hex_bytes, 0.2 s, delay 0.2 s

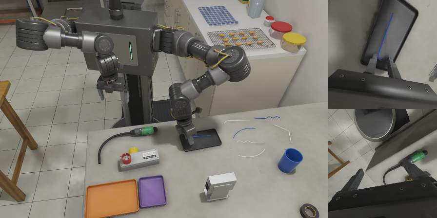R -228 767 786, 0 100 0, 99 0 -17, 110. L 126 900 647, 23 97 -8, 38 -16 -91, 29. Base. Camera 929, 0 73 68, 100 -1 0

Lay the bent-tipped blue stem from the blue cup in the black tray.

8008008008008008000008517ED67E7F57FC7FE9D6800800800
